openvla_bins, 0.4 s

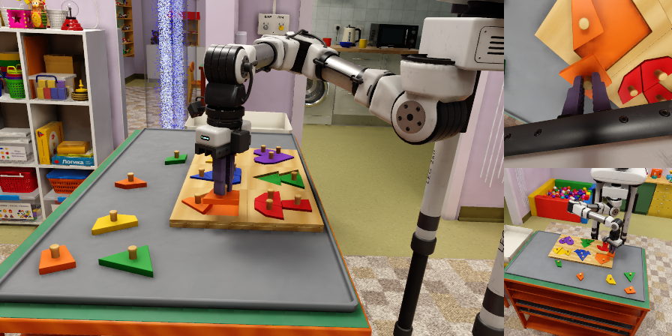R -55 35 785, -5 94 34, 53 -26 81, 13. Base. Camera 388, 4 -94 -34

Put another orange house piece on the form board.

127 138 151 128 129 127 0 128 128 128
